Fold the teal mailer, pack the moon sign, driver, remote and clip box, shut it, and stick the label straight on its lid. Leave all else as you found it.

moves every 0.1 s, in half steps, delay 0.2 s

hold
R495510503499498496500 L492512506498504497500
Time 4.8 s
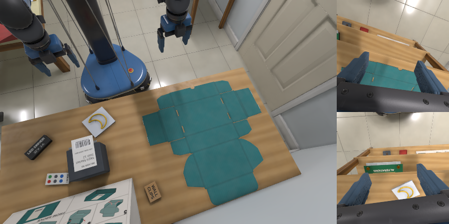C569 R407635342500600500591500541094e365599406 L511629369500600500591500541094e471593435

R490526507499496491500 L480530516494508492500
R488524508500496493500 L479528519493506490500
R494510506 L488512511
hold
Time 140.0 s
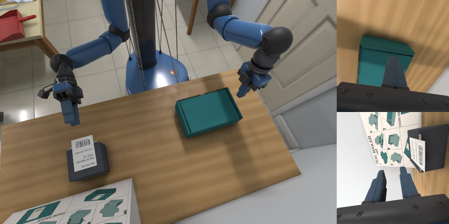C569 R425634288530506405498600506030e449652409 L577640319500598479536481409000e560620402

hold
L501500502
L503500501497500499500
hold
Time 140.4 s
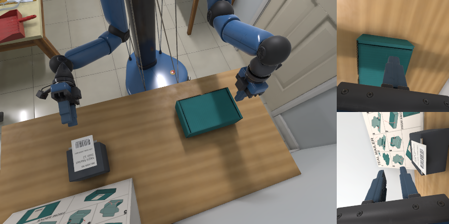C569 R424634288530505405498600505030e449652408 L575639316504599487528487405000e557613395

hold
hold
R500506500
R500538500
R500570500
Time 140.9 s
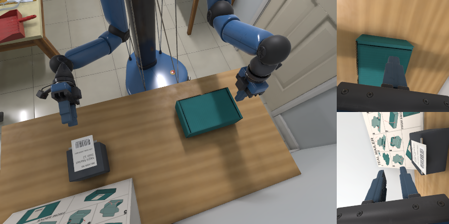C569 R424634288530505405498600505030e449652409 L575639316504599486528486405000e557613395

R502582496
R504576488
R506550477
R509522467
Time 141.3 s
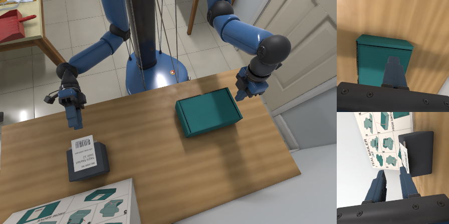C569 R425646287530505405498600505030e450652410 L575639316504599486528486405000e557613395

R512508463
R511502466
R508500480
hold
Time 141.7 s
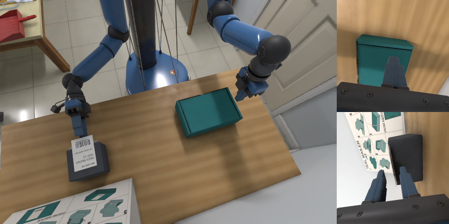C569 R427654280530505405498600504030e448652406 L575639316504599486528486405000e557613395

hold
R498498501500500500470
hold
R500500500
hold
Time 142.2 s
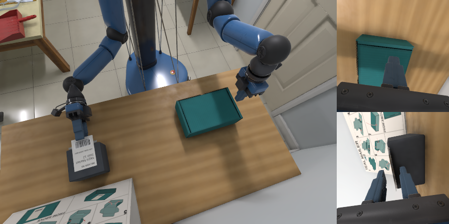C569 R428654278530505405498600505030e447651405 L575639316504599486528486405000e557613395

hold
hold
R500500500
R500490500
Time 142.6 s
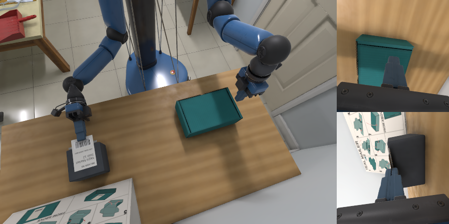C569 R428653278530505405498600504000e447651405 L575639316504599486528486405000e557613395

R499474503
R497456509
R493446519
R492434527
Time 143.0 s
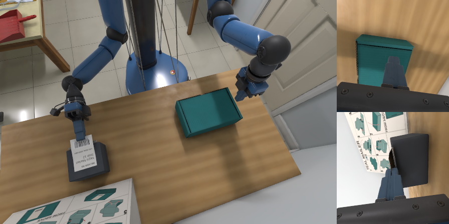C569 R427650278530505405498600505000e447651405 L575639316504599486528486405000e557613395

R491432530
R495458518
R499486506
R500498500
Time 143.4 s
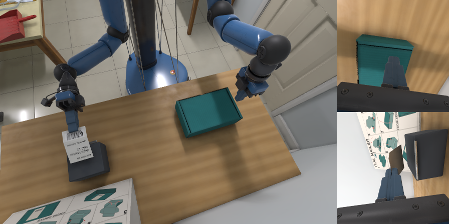C569 R426636284529505405498600505000e448652407 L575639316504599486528486405000e557613395

hold
R507498500
R543490503503500501500
R581484506506498501500
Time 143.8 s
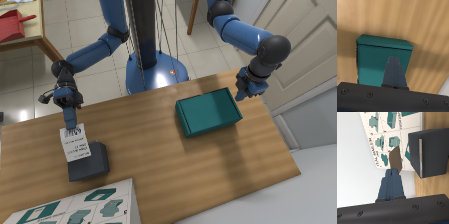C569 R426636284530505405498600505000e448652407 L575639316504599486528486405000e557613395

R599482508506498501500
R602482509506498501500
R600486510504496502500
R600490512504496502500
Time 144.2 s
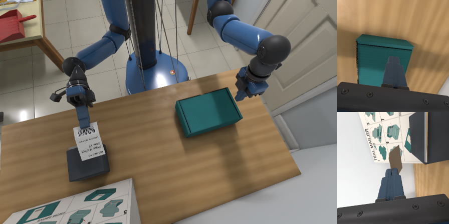C569 R443633285530509405497600509000e451652413 L575639316504599486528486405000e557613395

R599494515506498501500
R600498520
R599502522
R599508525
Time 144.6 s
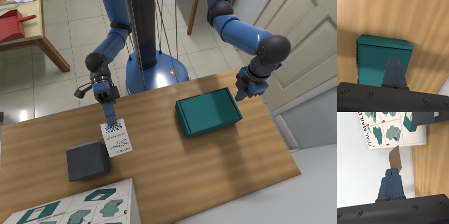C569 R466631288531513406496599512000e450651419 L575639316504599486528486405000e557613395

R595512527502500499500
R595514530
R594514533
R594512536
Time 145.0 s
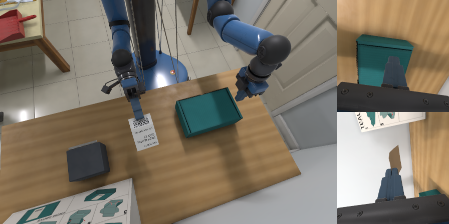C569 R485632293531513406496599513000e447651421 L575639316504599486528486405000e557613395

R594510536
R592510537500502500500
R592506540
R591504542
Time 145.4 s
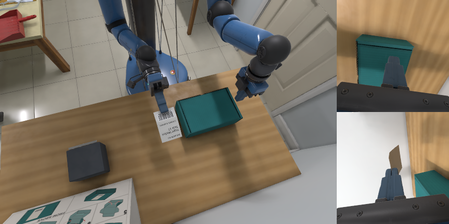C569 R506635300531513406496599513000e444651419 L575639316504599486528486405000e557613395

R591504542
R591502542 L496500498
R591502545501500502500 L472502480497500499500
R584506542 L446504459494498499500
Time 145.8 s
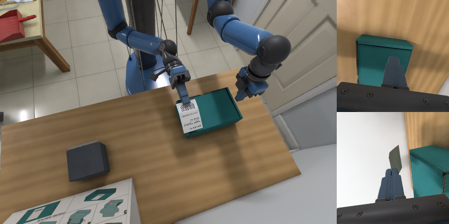C569 R526637310530513405497599513000e448652412 L575639316504599486528486405000e557613395

R550520524 L433504451494498499500
R514532507 L430504450493498497500
R498532501 L433510454493498497500
R498528501 L436518459494500499500
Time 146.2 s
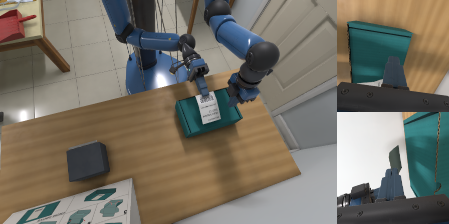C569 R543639318529514405496599513000e456651408 L566640309505599484529483406000e552610392

R498526504 L448532470
R497526507 L459542482
R500524507497500499500 L478542493
R500522507 L492534498
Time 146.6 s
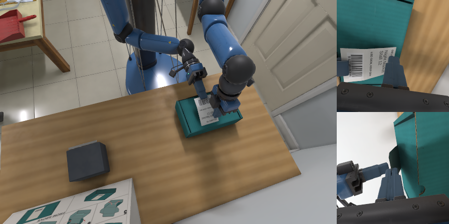C569 R542646319530514406496599513000e454652409 L551646299506598481529480406000e544605389

L500532500
R498502501500500500514 L501530502
R499496498 L501520502
R499494498 L501516502
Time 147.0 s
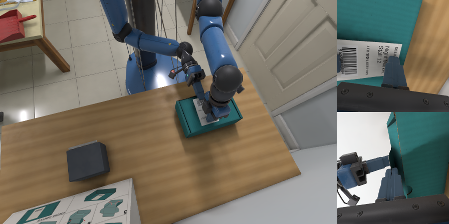C569 R542650320530513405496599512000e453652409 L549653299506598480529480407000e543606389

hold
hold
hold
R500500500
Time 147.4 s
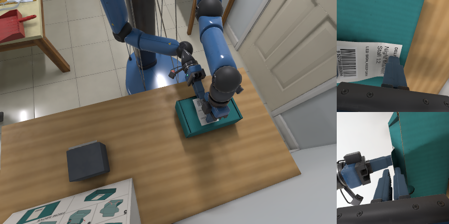C569 R542649320530512405496599512014e453652409 L549653298506598480529479407000e543606389

R496498512
R488496529 L501512502
R470490549 L499498503
R450482558 L498482511
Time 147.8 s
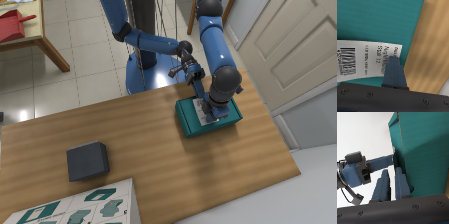C569 R542649321530512405496599512014e452652410 L549653298506598480529479407000e543606389

R426476537 L488484537
R408472514 L481500558
R400470502 L487520545
R405472499 L495526518
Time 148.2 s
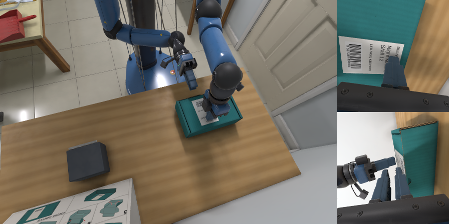C569 R528645331530513405496599512014e435650417 L547652304506598480529479407000e542614395

R443484497 L499520503
R482496498 L500512500
R501502497 L499496503
L497482509
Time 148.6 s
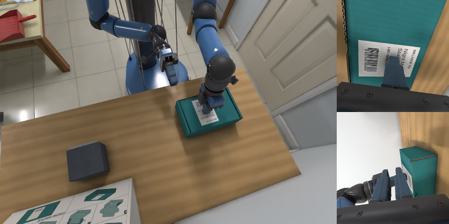C569 R512640331530513405496599512014e426647424 L546654308506598479529478407000e542617397

L488484537
L481500561
L485518546
L496526515
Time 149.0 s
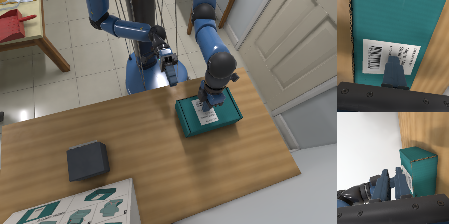C569 R513640331530513405496599512014e426647424 L545652311506598480529479407000e541620399

L502520499
hold
hold
L502514499
